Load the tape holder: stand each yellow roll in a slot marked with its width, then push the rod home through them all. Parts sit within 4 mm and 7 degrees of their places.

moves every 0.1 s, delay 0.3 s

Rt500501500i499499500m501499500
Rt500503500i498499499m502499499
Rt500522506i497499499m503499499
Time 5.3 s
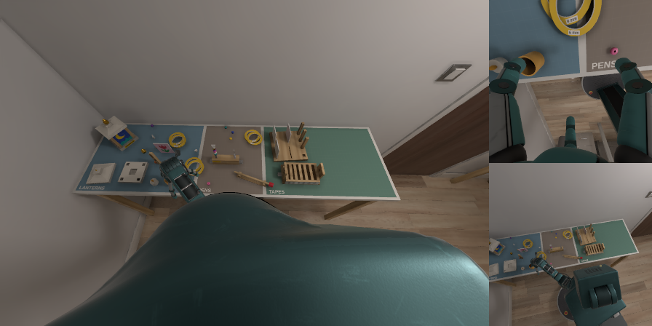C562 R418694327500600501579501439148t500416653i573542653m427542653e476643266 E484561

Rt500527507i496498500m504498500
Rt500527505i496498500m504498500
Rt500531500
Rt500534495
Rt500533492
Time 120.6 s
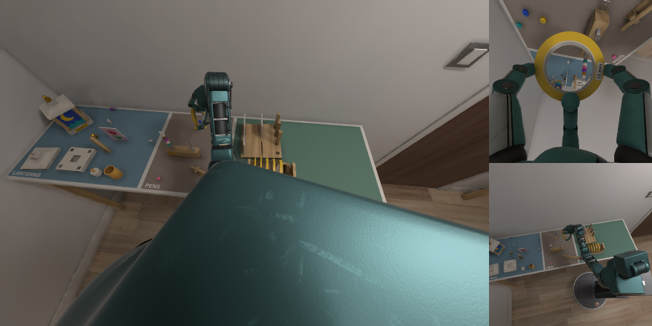C562 R446626374433574506467478408085t500432655i556532654m518489599e483618300 E428561

B431500498
B434500498
B436500498
B440501498
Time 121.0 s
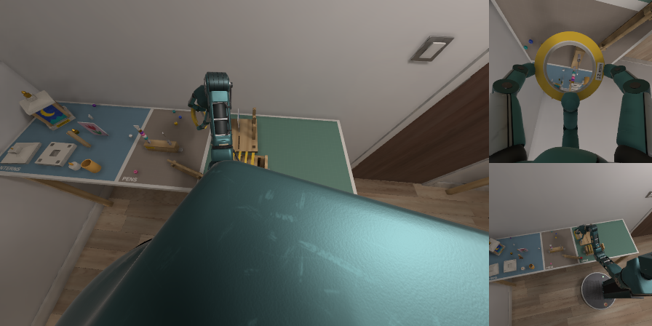C562 R446626374433574506467478408085t500432655i556532654m518489599e483618300 E428561

B444501498
B448500500
B454500501
B460500499
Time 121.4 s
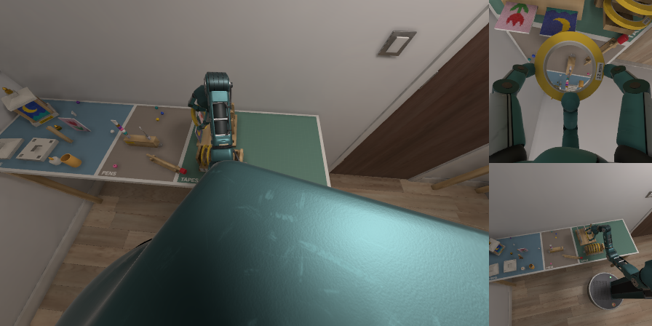C562 R446626374433574506467478408085t500432655i556532654m518489599e483618300 E428561

B466500499
B472500500
B479500500
B486500499
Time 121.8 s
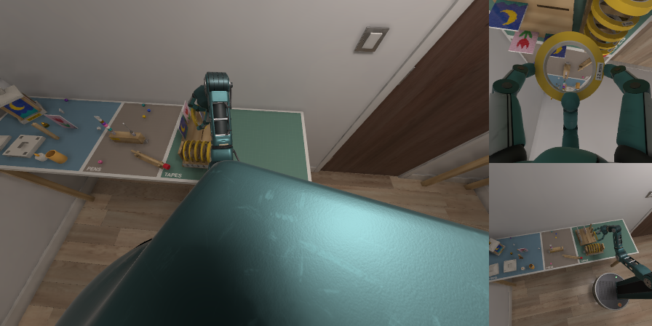C562 R446626374433574506467478408085t500432655i556532654m518489599e482618301 E428561

hold
hold
hold
hold
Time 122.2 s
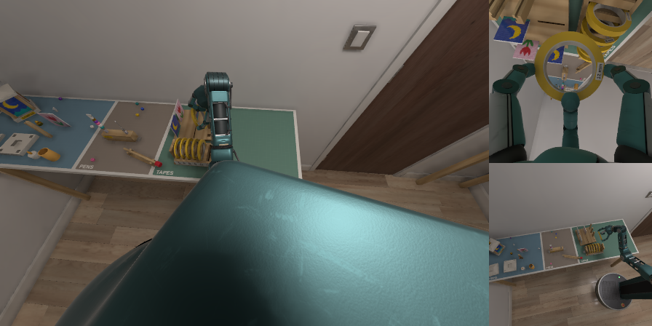C562 R446626374433574506467478408085t500432655i556532654m518489599e482618300 E428561

hold
hold
hold
hold
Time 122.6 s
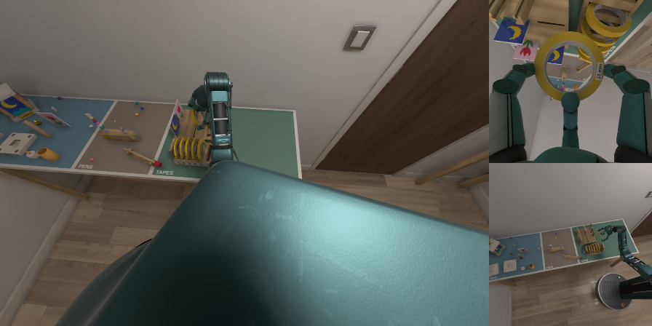C562 R446627373433574506467478408085t500432655i556532654m518489599e483618300 E428561

R503501493499501502500
R509501486498502505500
R512499478499502510500
R512500474499502514500
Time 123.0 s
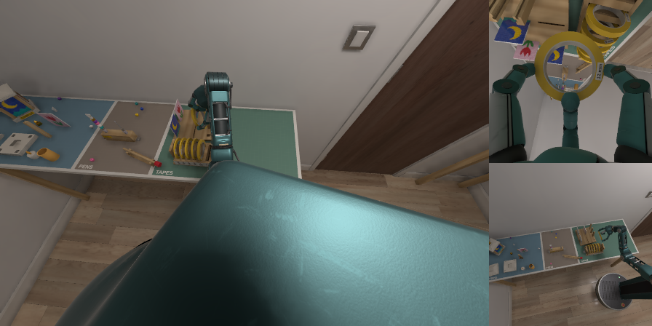C562 R446626374433574506467478408085t500432655i556532654m518489599e483618300 E428561

R510515476497502515500
R507531481496502515500
R505542486495502514500
R504544490495502511500
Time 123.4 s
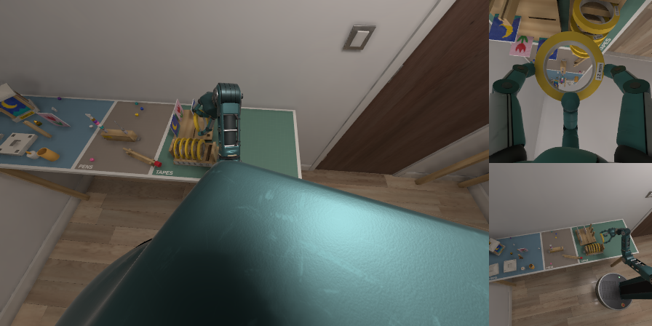C562 R450626365424564507468471410085t500432655i556532654m518489599e488626293 E428561

R503535492496502507500
R502523494497502504500
R501511497498501502500
hold
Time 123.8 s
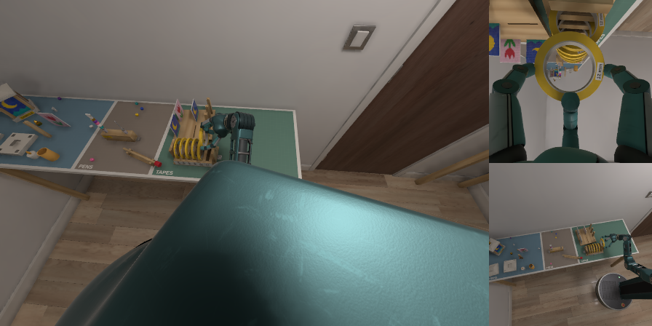C562 R452642358412548506472459413085t500432655i556532654m518489599e492636280 E428561

hold
hold
hold
hold
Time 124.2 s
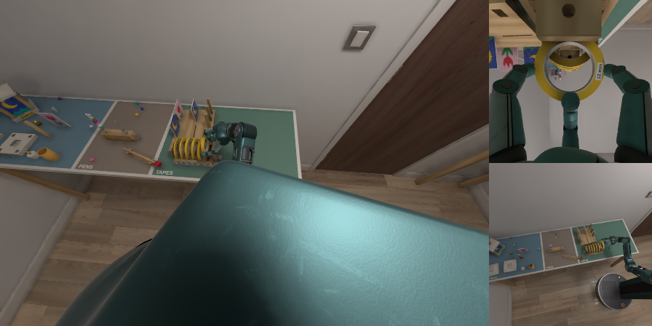C562 R453649357410544506472455415085t500432655i556532654m518489599e493638277 E428561

hold
R500510500
R499520501
R499523500
R500521500
R500519500
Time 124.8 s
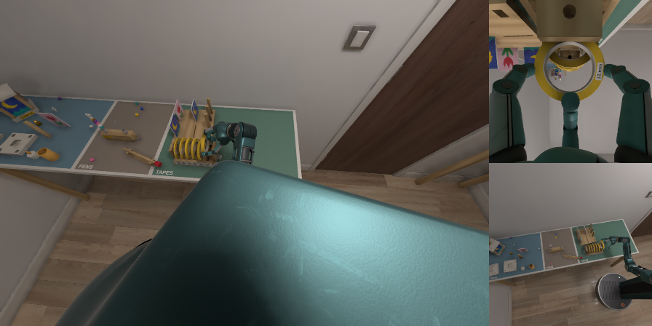C562 R453650357411544506472455415085t500432655i556532654m518489599e492638277 E428561

R500517500
R500511499
hold
R500501500500500499500
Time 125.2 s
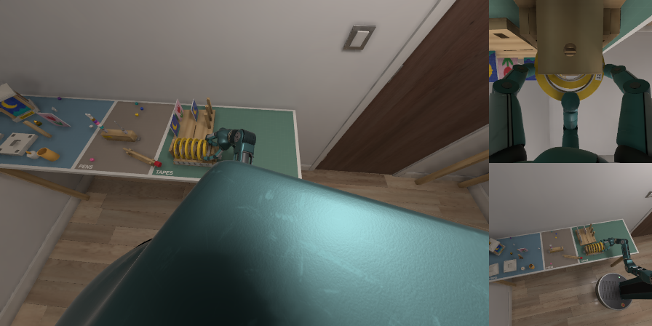C562 R453660357411544506472455415085t500432655i556532654m518489599e492639275 E428561

R500500500
hold
Rt500495498i507504500
Rt500488495i508505500
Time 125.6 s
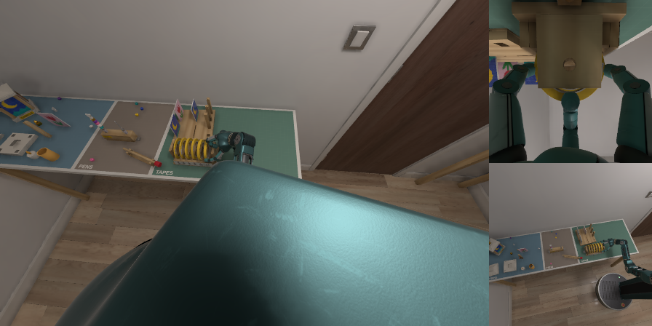C562 R453663357411545506472455415085t500432655i556532654m518489599e492639274 E428561

Rt500488495i509505499
Rt500494496i510506498
Rt500503501i504503499
Ri501501499
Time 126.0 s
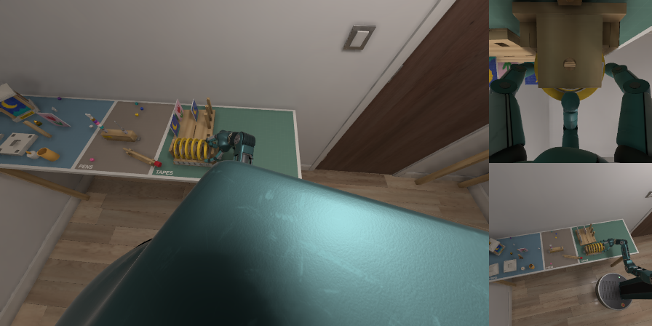C562 R453662357411545506472455415092t500428653i560535655m518489599e492639274 E428561

Rt500500503
Ri499499499
Rt500499501
hold
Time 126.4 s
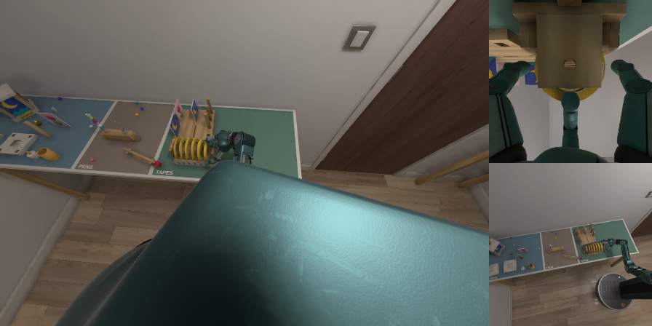C562 R453663357411545506472455415101t500424650i568539653m518489599e492639274 E428561

hold
R501491500
R502482500
R503474499500501500500
R501469498498502500500
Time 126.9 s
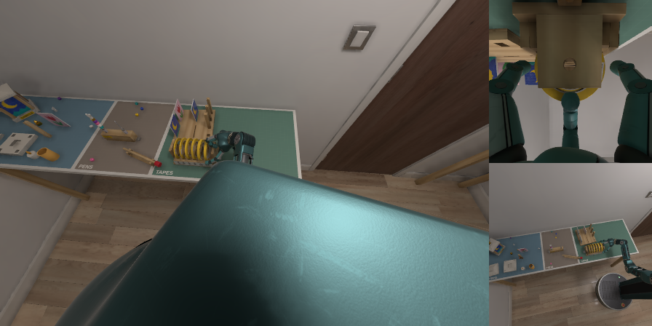C562 R453663357411545506472455415099t500423653i566538653m518489599e492639274 E428561

R492469495495504500500
R482472492493506500500
R473476490491509500500
R467479488490512501500
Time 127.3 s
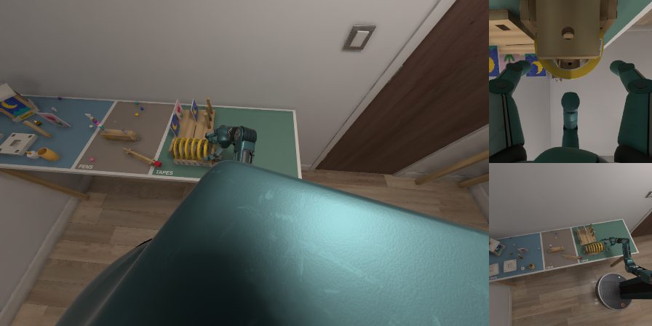C562 R453652357411545507470454416100t500423653i566538653m518489599e492638276 E428561

R464481487490513501500
R465482486491513501500
R471485487493511500500
R478490489495509500500
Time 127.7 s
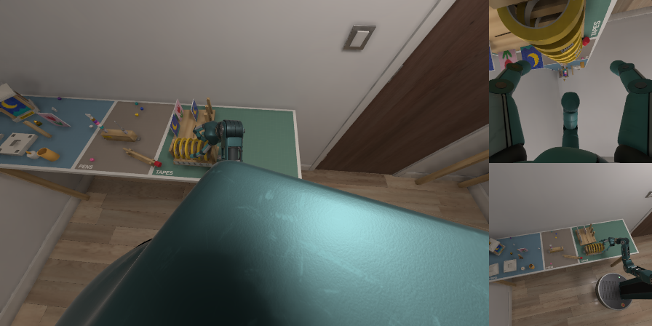C562 R443641352412546513459444428100t500423653i566538653m518489599e487639275 E428561

R488495494
R496499498
hold
hold
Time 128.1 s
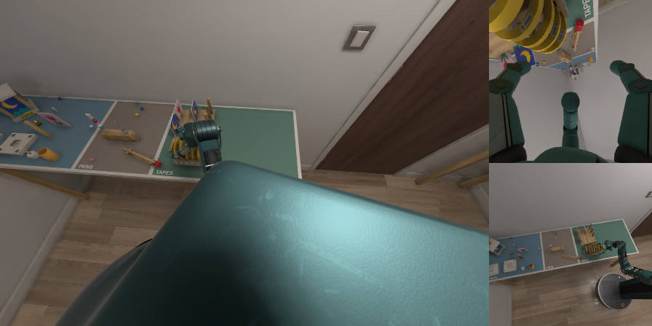C562 R430635347416548524448437442100t500423653i566538653m518489599e480639274 E428561

Rm497502511
Rm494503514
Rm494504514
Rm492505514
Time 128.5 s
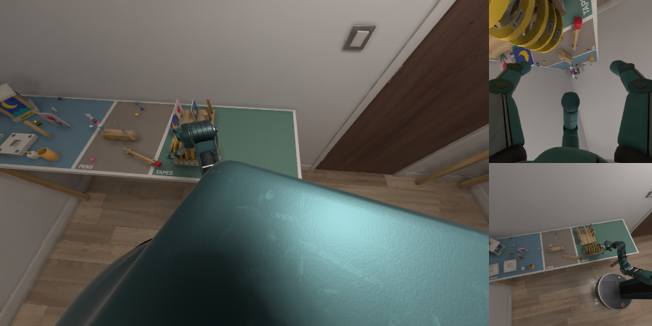C562 R429634346416548524448437443099t500423653i566538653m518489599e479639274 E428561

Rm491505514
Rm490506513
Rm489506512
Rm488507512
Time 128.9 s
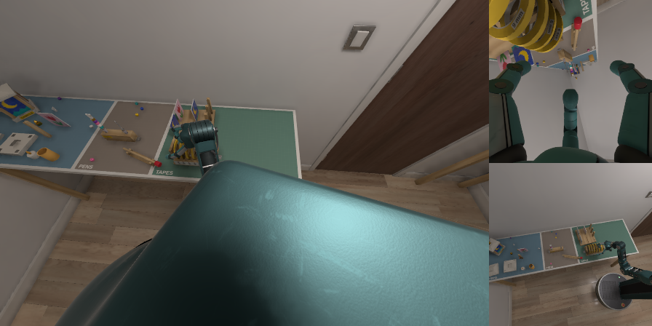C562 R429634347416548524448437443095t500424653i566538653m513492614e479639274 E428561

Rt500499500m488507511
Rt500497500m487508510
Rm486508509
Rm485508508
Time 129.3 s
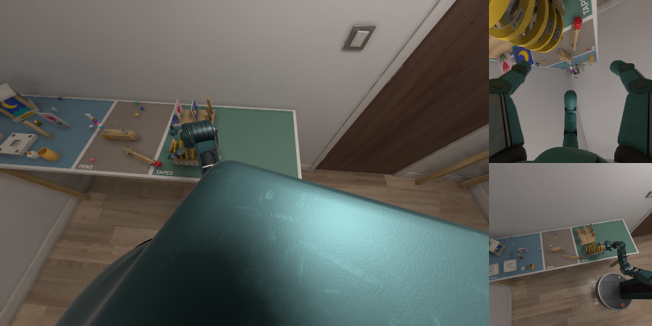C562 R429634347416548524448437443086t500424653i566538653m501499630e479639274 E428561

Rt500510500m504498502
Rt500529504m488507506
Rt500531503m484509505
Rt500530500m484509506
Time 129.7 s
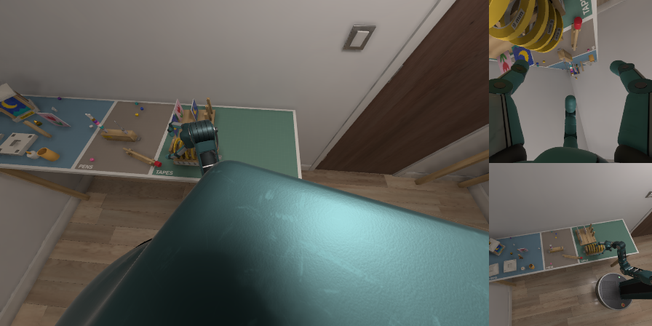C562 R429634347416548524448437443100t500421653i566538653m483510644e479639274 E428561

Rt500534493m483510503
Rt500532490m483510502
Rt500530486m482510501
Rt500526485m483510500
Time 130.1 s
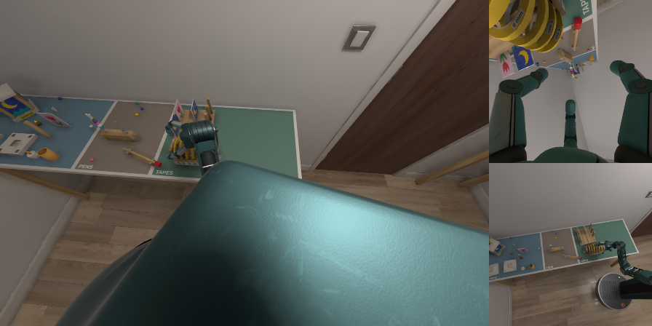C562 R429634347416548524448437443088t500454656i566538653m470517650e479639274 E428561

Rt500521486m487508499
Rt500518488m489506500
Rt500515489m492505500
Rt500514490m494504500
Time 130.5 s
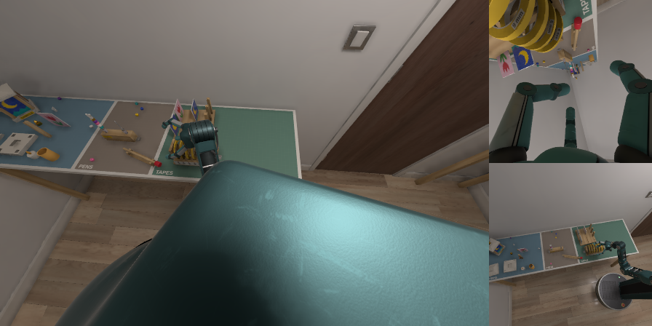C562 R429634347416548524448437443078t500490643i566538653m452528653e479639274 E428561

Rt500513489m494503500
R499500500500501500500t500512489
R496504500498502500500t500510490
R491510500496504500500t500505489
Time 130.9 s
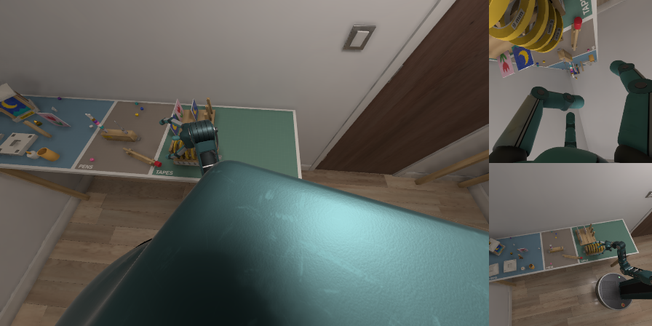C562 R429634347416548524448437443091t500514627i566538653m439535653e479639274 E428561

R484518500494508500500t500501494
R477525499492512500500t500499497
R473528496490513500500t500499497
R471527495490513500500t500499496
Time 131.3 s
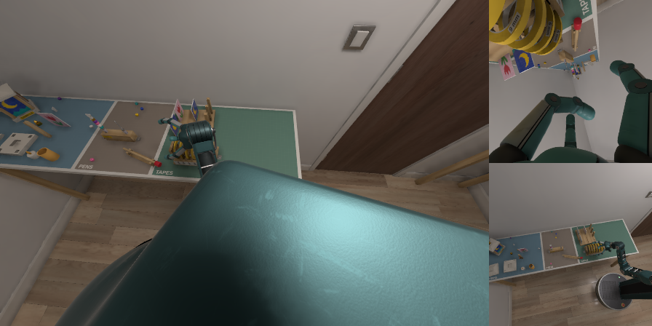C562 R427636347416549525446435447105t500529612i566538653m434538653e478639274 E428561

R470527494491513500500t500500496
R470527494491513500500t500500496
R470528494491514500500
R471529494491514500500t500500499
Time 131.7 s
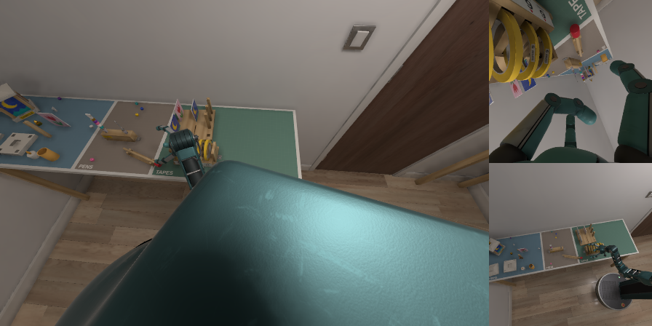C562 R416648346422553533438429467104t500529607i566538653m434538653e473640269 E428561

R472530495491513500500
R475529497492513500500t500500501
R483523498494510501500t500500501
R490515499496506501500t500500502
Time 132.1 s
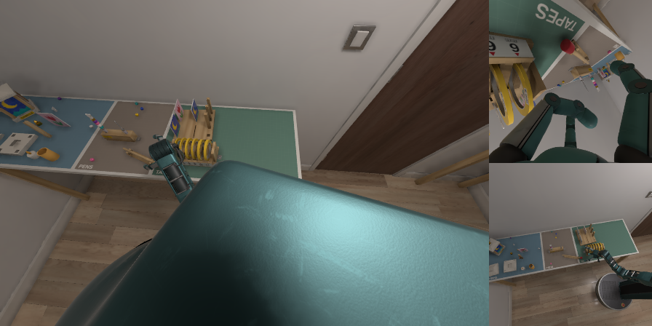C562 R403661343430558541433426491104t500529603i566538653m434538653e466639267 E428561

R496507499497503500500t500500501
Rt500499497
hold
hold
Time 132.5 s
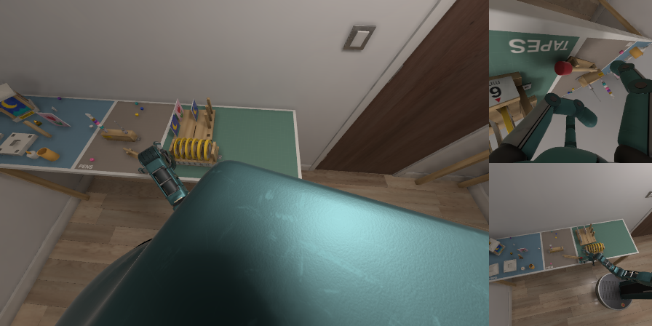C562 R395671342435561545434425507104t500529604i566538653m434538653e461638267 E428561

hold
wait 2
R500506500
R499513500t500501501
R499517500
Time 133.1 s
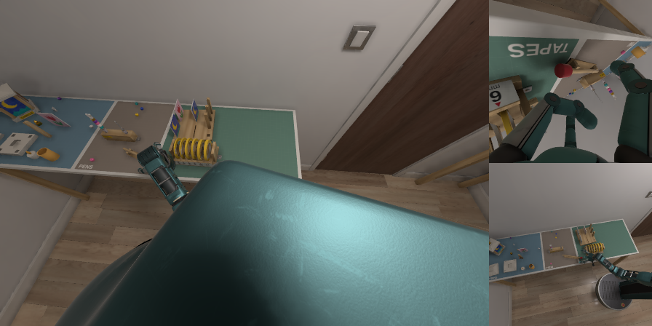C562 R395672342436562545434426509104t500528601i566538653m434538653e461637268 E428561

R500519500t500501502
R501519500
R500516500t500500502
R500509500t500500501
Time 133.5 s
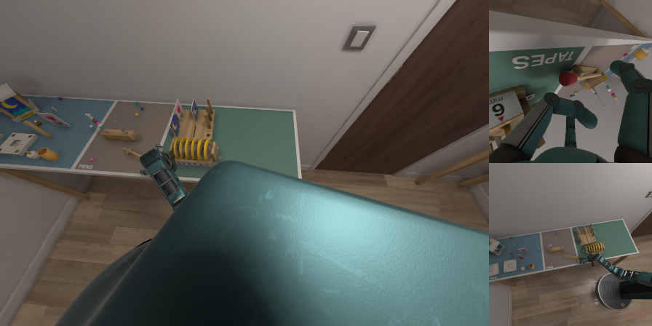C562 R394676342436562545434426509104t500528602i566538653m434538653e461638267 E428561

Rt500499498
Rt500499497
hold
Ri493496500m507496500
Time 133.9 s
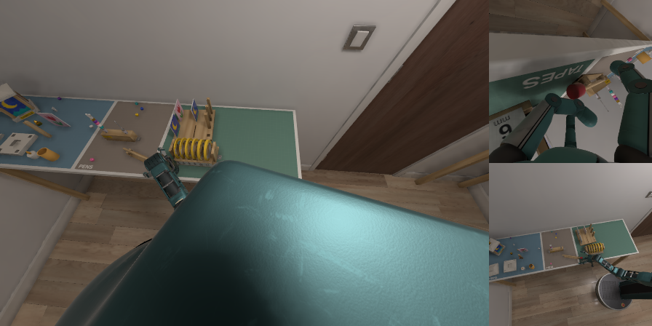C562 R394683342436562545434426509104t500529604i566538653m434538653e461638267 E428561

Ri482489503m518489503
Ri482490503m518490503
Ri482490501m518490501
Rt500501501i482490500m518490500
Ri483490499m517490499
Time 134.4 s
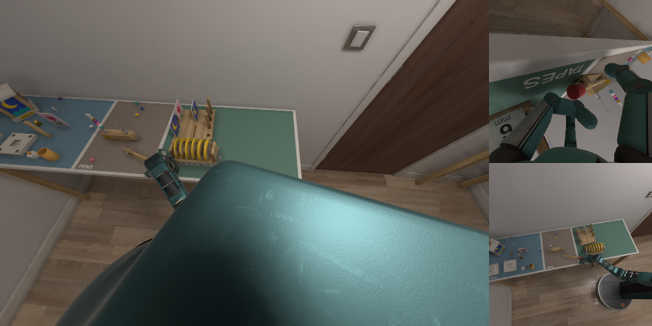C562 R395683342436562545434426509087t500528601i555532654m445532654e461638267 E428561

Rt500501502i485492499m515491499
Ri486492498m514492498
Rt500500502i487492498m513492498
Rt500500502i488493498m513493498
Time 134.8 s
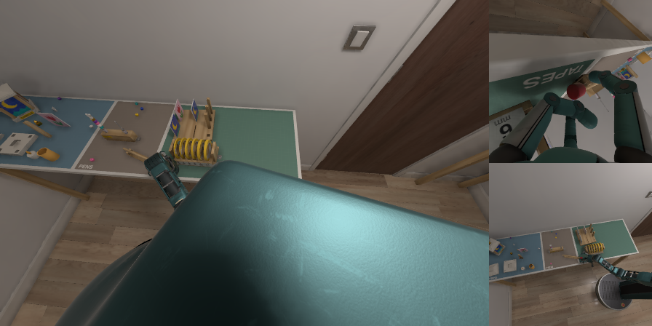C562 R395683342436562545434426509055t500529602i534520655m466520655e461638267 E428561

Rt500501502i488493497m512493497
Rt500501502i488493497m512493497
Ri488493496m513493495
R500499500i488493496
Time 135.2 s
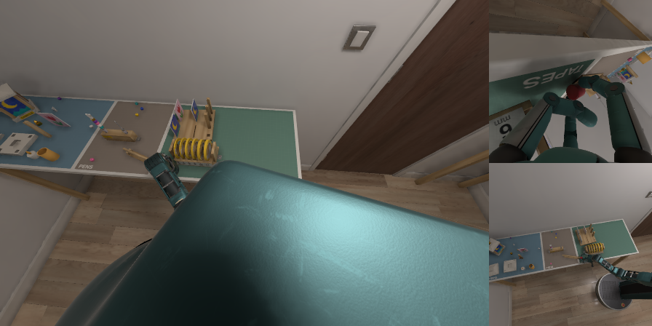C562 R395683342436562545434426509033t500529605i520511653m481511653e461638267 E428561

R500490500
R500480500
R500471501500499501500
R502467503500498501500
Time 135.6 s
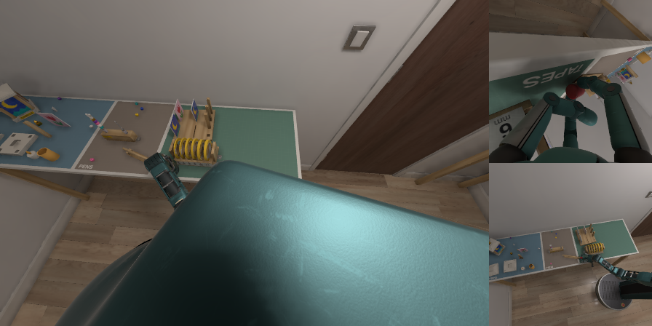C562 R395682342436563545434426509032t500530607i518511654m482511653e461638267 E428561

R506465507499495502500
R510466512499491503500
R518468519499488504500
R526471525499487504500
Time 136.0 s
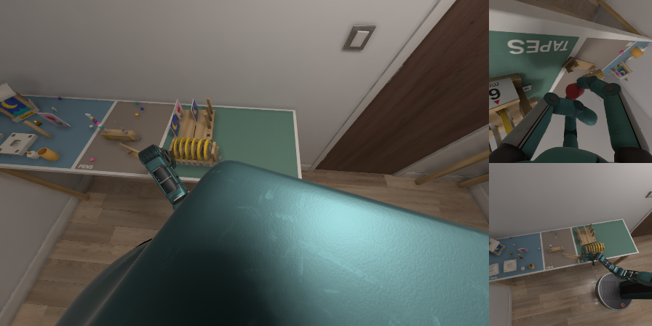C562 R395670343435562543434425508031t500530607i518511654m482511653e461637268 E428561

R534474528500489504500
R539478528501491503500
R542481527501493502500
R544482526501495501500
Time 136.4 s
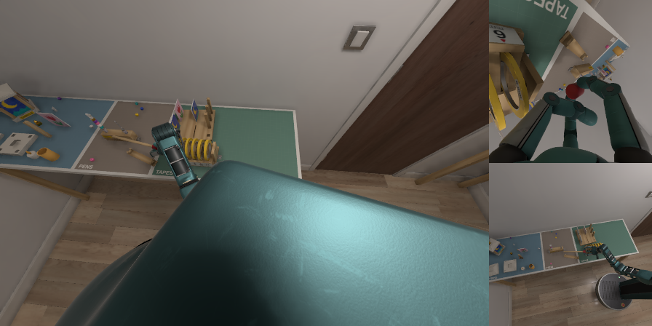C562 R402657350426559532437422499032t500530607i518511654m482511653e464633278 E428561

R545485524500496501500
R547487522500497501500
R548489519
R549490517501499500500
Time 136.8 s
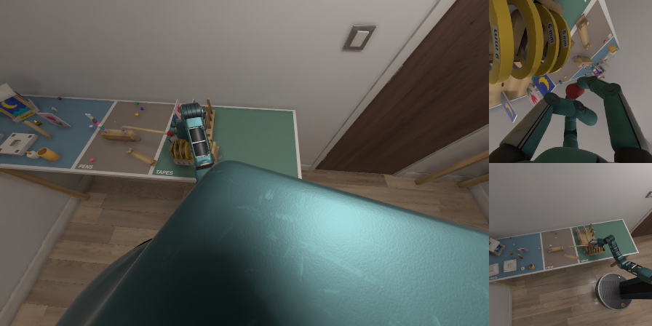C562 R423647363420556523441420491031t500530607i518511654m482511653e472628289 E428561

R550491515
R551493513
R552494510
R552495507
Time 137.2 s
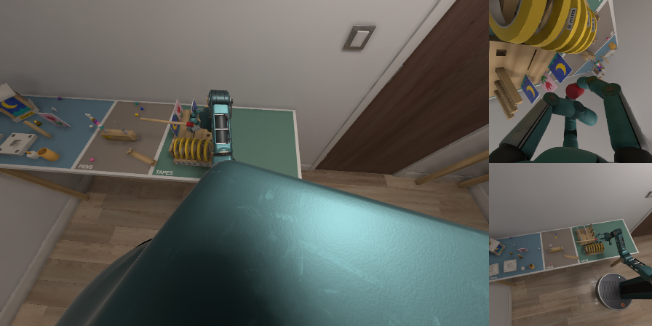C562 R441643371419555521442419489031t500530607i518511654m482511653e483623296 E428561

R553497505
R553498502
R553500499499501499500
R553502497
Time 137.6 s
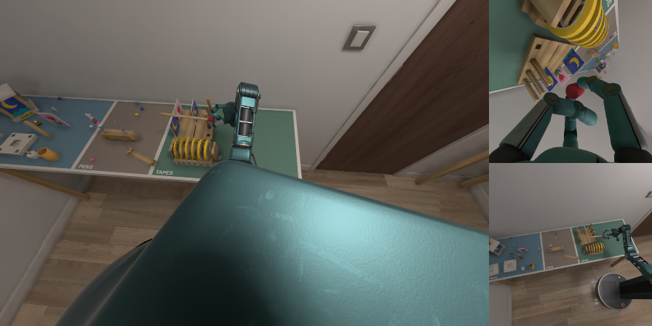C562 R467640376419555521442419489032t500530607i518511654m482511653e494618300 E428561

R552505494500502500500
R552507491
R550511487500501500500
R548514484500501499500
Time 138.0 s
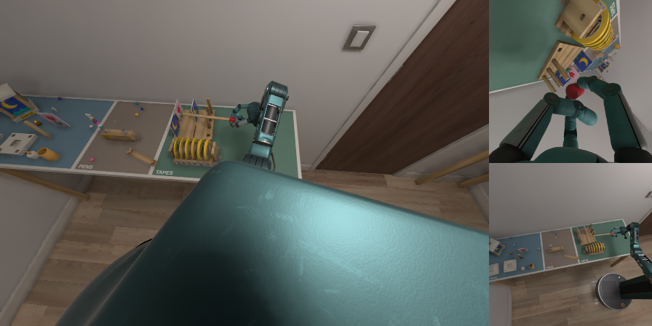C562 R488640376420556521441420490031t500530607i518511654m482511653e507614301 E428561

R544519482
R540524479
R535530476501500499500
R529534475
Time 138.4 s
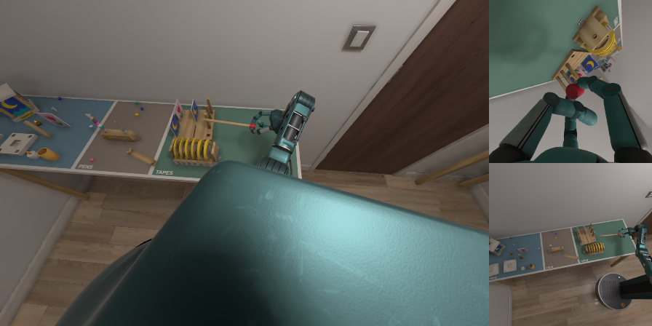C562 R511645371420556523441420491031t500530607i518511654m482511653e518612298 E428561

R520537475501499498500
R512537476501498497500
R505533480501498498500
R501525485501498499500
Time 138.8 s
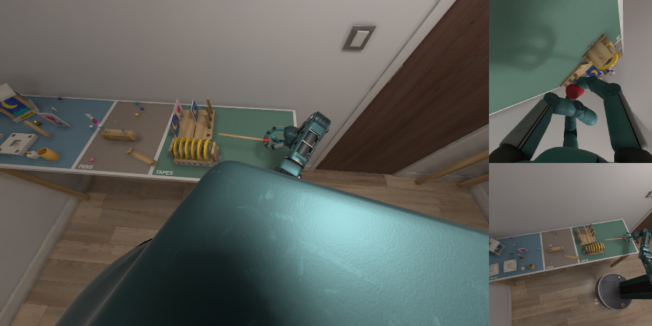C562 R528660360421556523440420489031t500530607i518511654m482511653e525616291 E428561

R500514492501499499500
hold
R500500500
R500500500
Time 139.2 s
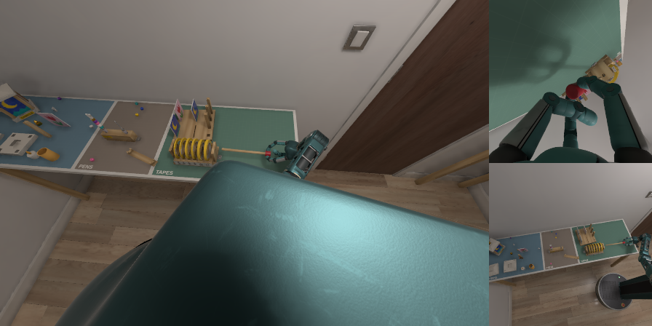C562 R530673352421558522439422486031t500530607i518511654m482511653e525622284 E428561

hold
hold
hold
R494499500500501499500
R488498501500502499500
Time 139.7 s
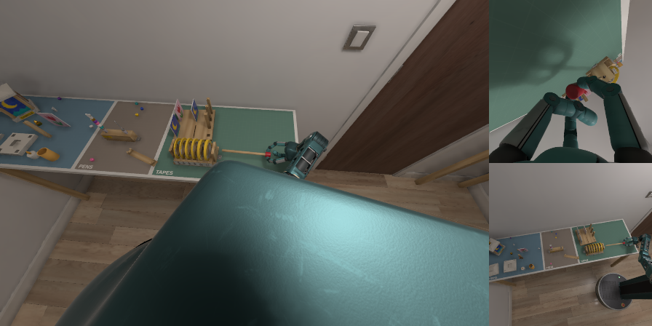C562 R530673352422558522439422486031t500530607i518511654m482511653e525623284 E428561

R485498500
R485498500500501499500
R485499501
R484500501
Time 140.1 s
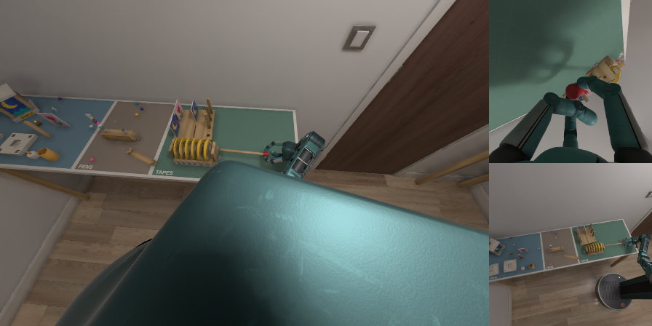C562 R527673352423559523437423487031t500530607i518511654m482511653e522625283 E428561

R480500502
R472500503
R466500503
R463500502
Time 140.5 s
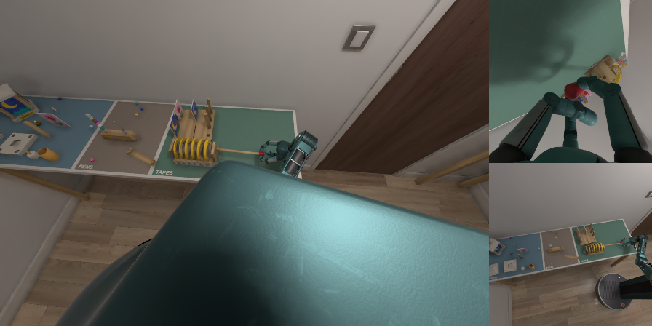C562 R520672352424560524436424488030t500530607i518510654m483510653e518629281 E428561

R463500503
R463500503
R463500502
R465499502t500499498
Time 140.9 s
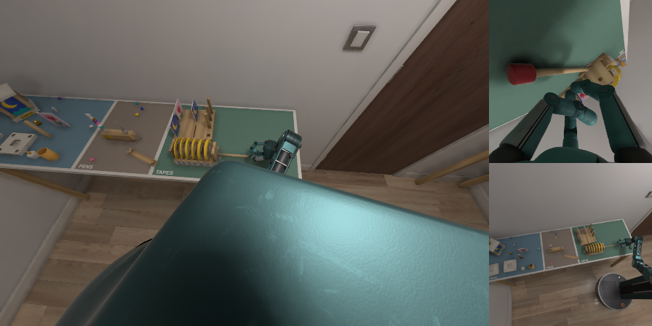C562 R506672353424560524436424488015t500530607i508504649m493504648e511633279 E428561

R468500502t500499497
R473500502
R485500501
hold
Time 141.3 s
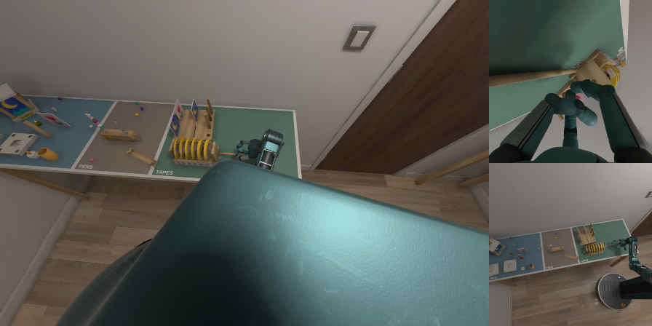C562 R491672354424560524436424488015t500530606i508504649m493504648e503636277 E428561

R500499500t500500501
Rt500500502
hold
Rt500501502
